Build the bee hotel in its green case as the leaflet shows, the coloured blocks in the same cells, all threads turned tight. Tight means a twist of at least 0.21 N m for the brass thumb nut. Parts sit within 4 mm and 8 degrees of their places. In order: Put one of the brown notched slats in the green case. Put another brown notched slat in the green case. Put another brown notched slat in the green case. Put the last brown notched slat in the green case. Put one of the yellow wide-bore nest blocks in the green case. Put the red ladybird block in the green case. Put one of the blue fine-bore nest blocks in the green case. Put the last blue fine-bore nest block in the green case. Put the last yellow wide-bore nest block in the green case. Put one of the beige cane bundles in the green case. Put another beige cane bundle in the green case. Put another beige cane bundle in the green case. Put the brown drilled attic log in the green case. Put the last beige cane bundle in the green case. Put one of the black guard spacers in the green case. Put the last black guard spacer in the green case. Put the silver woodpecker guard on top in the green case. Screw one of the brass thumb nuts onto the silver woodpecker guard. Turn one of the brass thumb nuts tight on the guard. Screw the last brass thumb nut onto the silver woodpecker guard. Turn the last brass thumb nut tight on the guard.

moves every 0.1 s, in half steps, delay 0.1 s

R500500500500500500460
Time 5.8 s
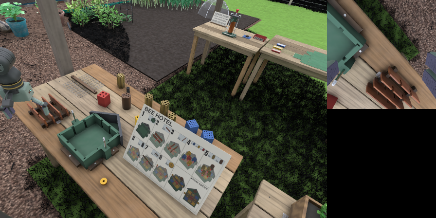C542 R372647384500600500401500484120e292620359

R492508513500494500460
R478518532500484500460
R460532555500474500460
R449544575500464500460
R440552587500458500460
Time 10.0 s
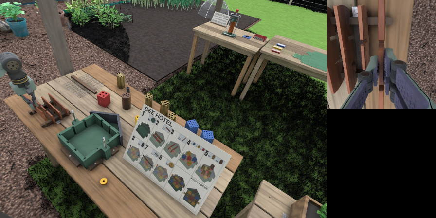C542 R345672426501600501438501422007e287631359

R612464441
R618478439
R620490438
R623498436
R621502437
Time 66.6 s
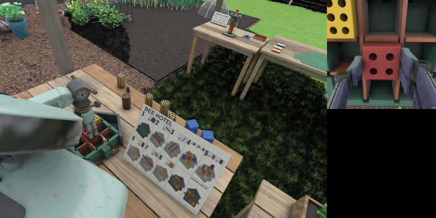C542 R423679395499600501578501438054e364627327

hold
hold
R500502498500500500524
hold
hold
hold
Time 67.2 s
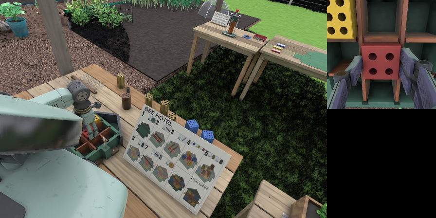C542 R423680395499600501578501438062e364628326

hold
hold
R500484502
R502456506498500500500
R526444527498494500500
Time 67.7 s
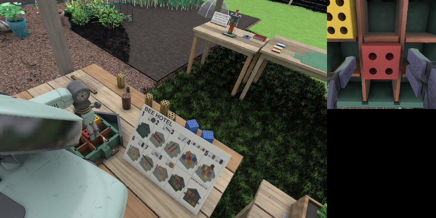C542 R423678395499600501578501438078e364626327

R564458562498484500500
R593478587500478500500
R610488596500474500500
R611490588502472500500
R615492580502472500500
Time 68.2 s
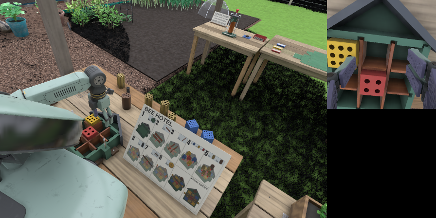C542 R442670413499600499588500452078e379616354

R618494573502472500500
R620496565502472500500e589502593
R623496555502472498500e591518589
R625498545502472498500e597514579
R624498537502472500500e600502564
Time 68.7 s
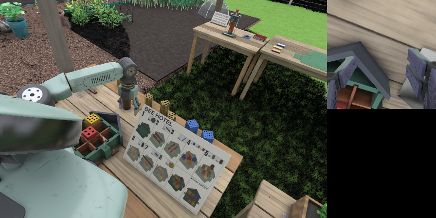C542 R473668429500600499597500475078e404616378

R628496529502472500500
R629498521502474500500
R629498511502474500500
R632498502502472500500
R632498494502472500500
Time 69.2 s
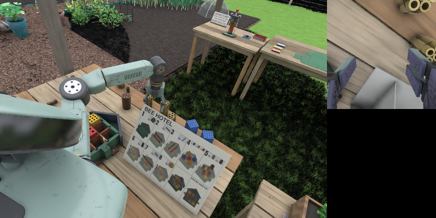C542 R503667435499600499600501496078e427615388

R637500484502472498500
R637502476502472498500
R632504468502474500500
R624506465502476500500
R608508466502480498500
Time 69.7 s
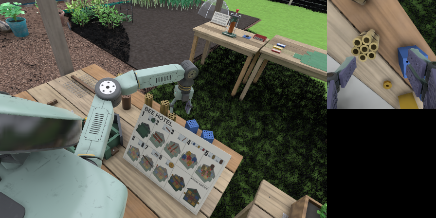C542 R537667430499600499598501521078e457615391

R580510471502484498500
R549510481500490500500
hold
R504502500
hold
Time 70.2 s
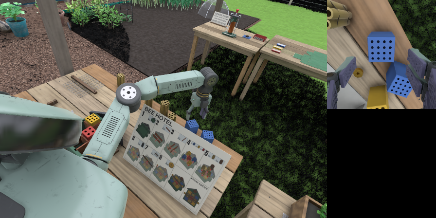C542 R555669424499600499594501533078e474617388

hold
Re498492496
Re501478490
Re503462482
Re505456478
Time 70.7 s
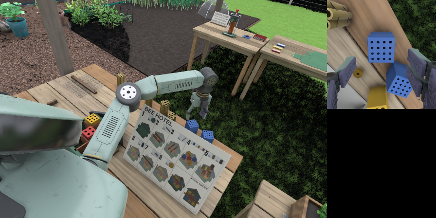C542 R555669424499600500595501533078e473615388

Re507458478
Re509462477
hold
Re503486490
hold
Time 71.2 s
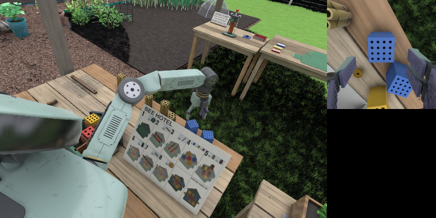C542 R555669424499600500595501532078e476606383

hold
hold
R500520500e494514508
R500540502502500498500e487528519
R500554502e485538525
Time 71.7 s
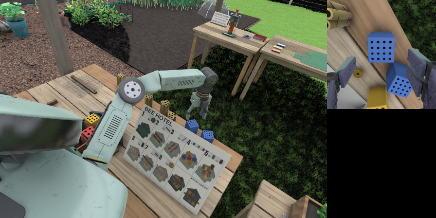C542 R555671424499600500595501532078e475608384

R498556500e490542527
R500546500e493540522
R500536500e493538518
R500518500
hold
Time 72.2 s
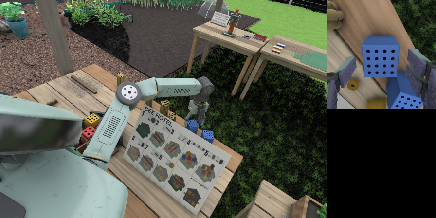C542 R555682425500600500595500533078e472616388

hold
R500500500500500500471
hold
hold
hold
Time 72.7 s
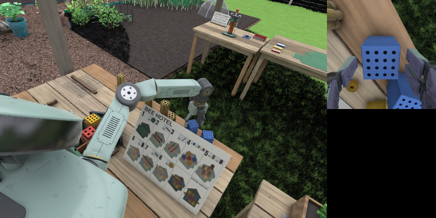C542 R555683424500600500595499533071e472617388

hold
hold
R500494500
R500470500498500502500
R500438500e508490496
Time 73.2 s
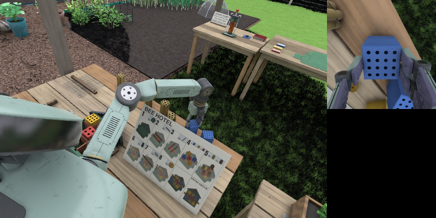C542 R555683424500600500595499533054e472616388

R500404500e508482492
R494384502500498500500e509470485
R464384508500496500500
R429400512500494500500e448466497
R391428518500490500500e408474507
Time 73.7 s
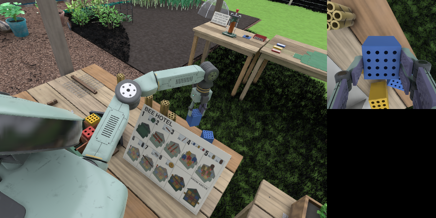C542 R553660425500600500594500534054e472610386

R371456519498486500500e385492513
R361478516498486500500e372498509
R360492510498486502500
R362500504498486502500
R362504500498486502500e379508483
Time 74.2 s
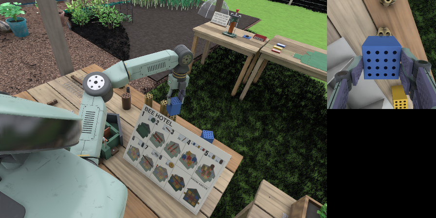C542 R521648429500600500590500544054e443606387

R362506496500486500500e379524481
R363506490500486500500e382522471
R363506484498486500500
R365504478498486502500
R366506474498486502500
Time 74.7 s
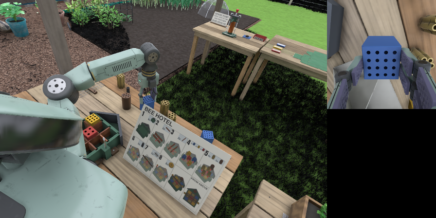C542 R487649427500600500584499554054e413609379

R370508469498486500500
R368508465498486500500
R369508459498486500500
R373506453498486500500
R373508447498486500500e424506398
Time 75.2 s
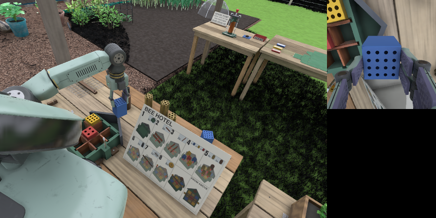C542 R449651418500600500576500565054e383612356

R377508445498486502500e434508396
R374508439500486502500
R378510435500486500500
R382512431498486500500
R390516432498488500500e468512388
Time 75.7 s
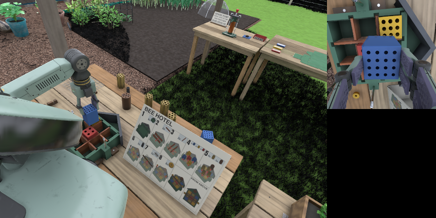C542 R421653404500600501568500573054e370615333

R404522437498490500500e482498391
R437532457498492502500
R471540480
R494530496
R500512500500500500500
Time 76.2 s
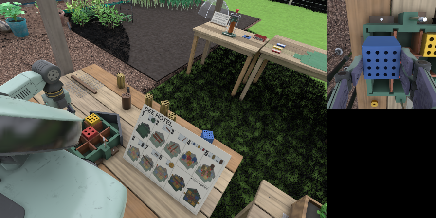C542 R401661392499600499562501579054e364619312

hold
hold
R500510502502502498500
R498520504
R498526502
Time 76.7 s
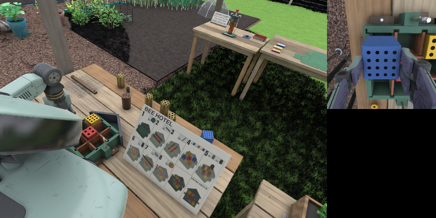C542 R401662392500600500562500578054e364621311

R500526502502500500500
R500530500
R500534500
R500538500
R500540500
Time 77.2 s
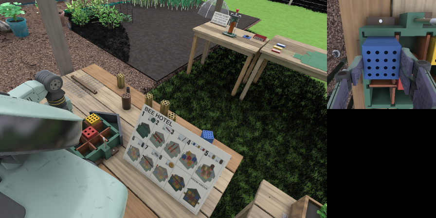C542 R400669392501600501562499578054e363624311

R500538500
R500538500
R500528500
R500520500
R500508500
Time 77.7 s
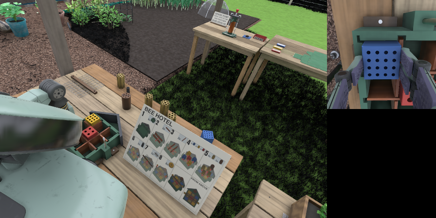C542 R400680392501600501563499578054e361629310

hold
hold
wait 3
R500502500500500500524
hold
hold
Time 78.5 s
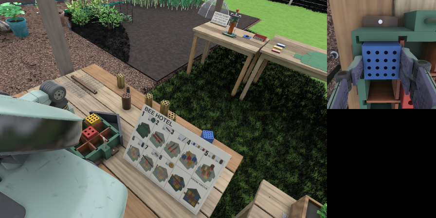C542 R400680392501600501563499578054e361629310

hold
hold
hold
R500490500
R502464502
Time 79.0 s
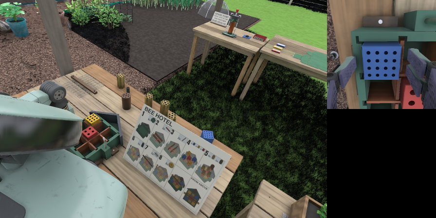C542 R400680392501600501563499578078e361628310

R517446513498504500500
R555452543498510500500
R592470571498516500500
R615482582500518502500
R625486581500520500500
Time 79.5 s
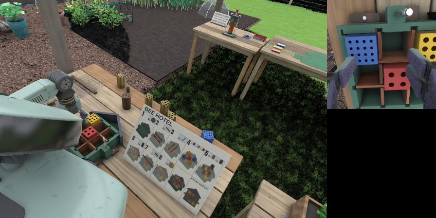C542 R410671400500600500567500574078e365622323

R622488573502520500500
R626490567502520500500e561490619
R621492557502520500500
R625492555502520498500
R623492547502520500500
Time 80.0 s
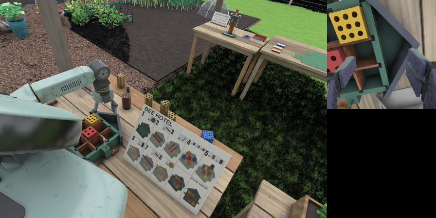C542 R442668418500600500579500561078e379617355

R625492541502520500500
R626492533502520500500
R624492525500520498500
R627492519500520498500
R625494513502520500500
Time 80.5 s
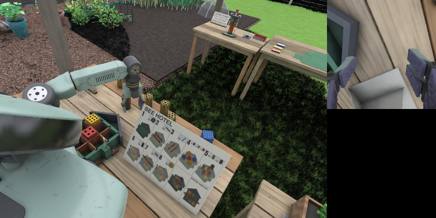C542 R475665428500600499589500546078e402615376

R627494507502520500500
R626492501502520500500
R628494495502520498500
R629494487502520498500
R631494480502520498500
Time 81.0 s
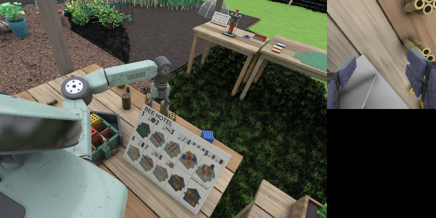C542 R511664429500600500596500527078e434614389

R629494475502520500500
R632496466500520500500
R632496458500520498500
R632496452502520498500
R631498448502520498500
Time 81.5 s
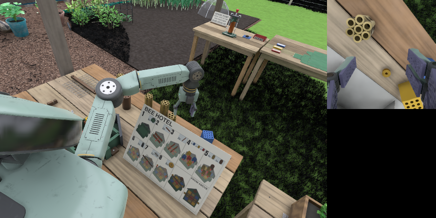C542 R542662422500600499599501512078e458615390

R621500447502518500500
R607502450500516498500
R582506459500512498500
R555508473502508498500
R525506487
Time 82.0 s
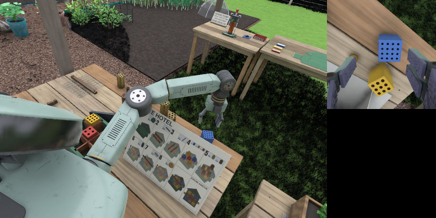C542 R572663408500600500600500495078e488618383

R508502496
hold
hold
hold
Re502488496
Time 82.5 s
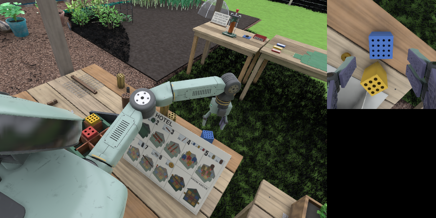C542 R574663407500600501600500495078e488618383

Re499470488
Re499458482
Re503456480
Re503462480
Re505468482
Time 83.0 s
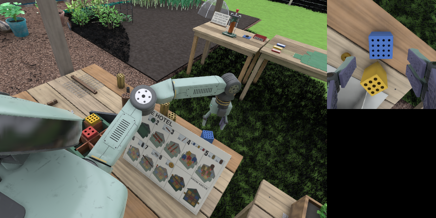C542 R574663407500600501600500495078e488611380

hold
hold
hold
R498528500498500502500e499520512
R498554500498498502500e495544526
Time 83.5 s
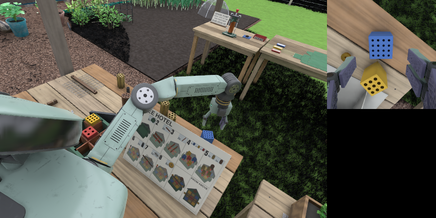C542 R574663407500600500600500495078e489608378

R500576500e492554531
R500576500e491544525
R500564500
R500548500
R500528500
